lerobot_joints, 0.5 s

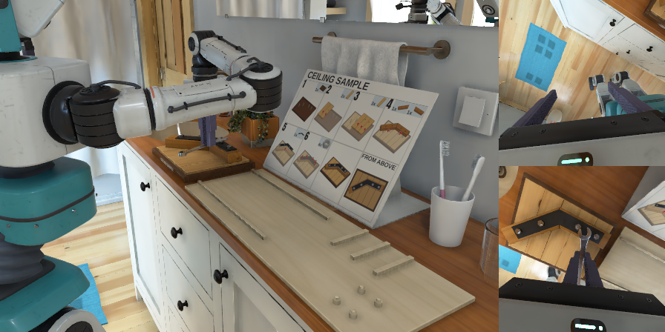R joints 96 45 -81 101 97 -102 74, 456 -210 87, 0 0 -100, -28 -96 0, 13. L joints 156 67 -116 121 -51 108 -125, 290 300 223, 0 -1 -100, 0 -100 1, 128. Torso joints 344. Base. Camera -497 -796 439, 84 41 -36, 43 -90 -1
{"right_j1.pos": 95.6, "right_j2.pos": 44.8, "right_j3.pos": -80.8, "right_j4.pos": 101.2, "right_j5.pos": 96.7, "right_j6.pos": -102.4, "right_j7.pos": 73.9, "right_grip.pos": 10, "left_j1.pos": 155.5, "left_j2.pos": 67.4, "left_j3.pos": -115.5, "left_j4.pos": 120.9, "left_j5.pos": -50.8, "left_j6.pos": 108.2, "left_j7.pos": -125.3, "left_grip.pos": 100, "t1.pos": 343.5, "forward.pos": 0.0, "left.pos": 0.0, "turn_left.pos": 0.0}

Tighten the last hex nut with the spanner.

{"right_j1.pos": 95.8, "right_j2.pos": 50.7, "right_j3.pos": -80.6, "right_j4.pos": 103.6, "right_j5.pos": 96.8, "right_j6.pos": -102.7, "right_j7.pos": 50.6, "right_grip.pos": 0, "left_j1.pos": 155.6, "left_j2.pos": 67.4, "left_j3.pos": -115.5, "left_j4.pos": 120.9, "left_j5.pos": -50.8, "left_j6.pos": 108.3, "left_j7.pos": -125.3, "left_grip.pos": 100, "t1.pos": 343.5, "forward.pos": 0.0, "left.pos": 0.0, "turn_left.pos": 0.0}
